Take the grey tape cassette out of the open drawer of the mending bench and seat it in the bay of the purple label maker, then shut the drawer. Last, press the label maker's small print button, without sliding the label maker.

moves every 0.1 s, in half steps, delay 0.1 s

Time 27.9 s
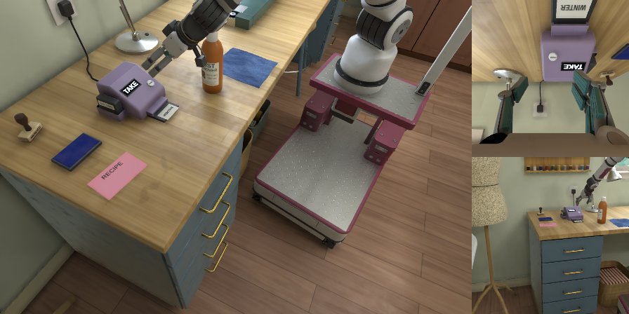C551 R453626437439573530456500410080e557523421

R502496502
hold
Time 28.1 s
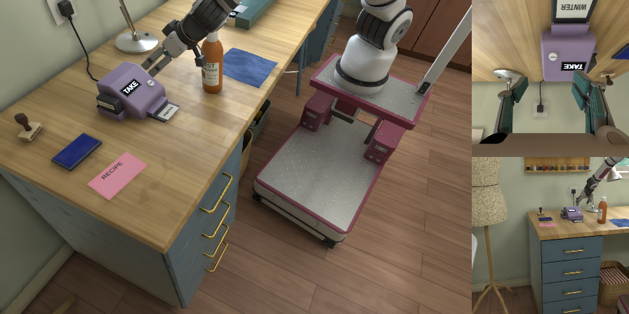C551 R453626437439573530456500410080e557523422

hold
hold
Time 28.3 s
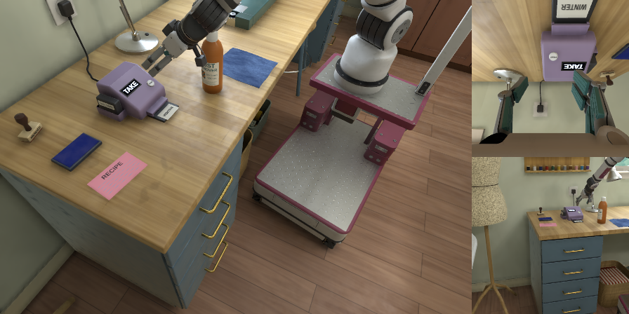C551 R453626437439573530456500410080e557523422

hold
hold
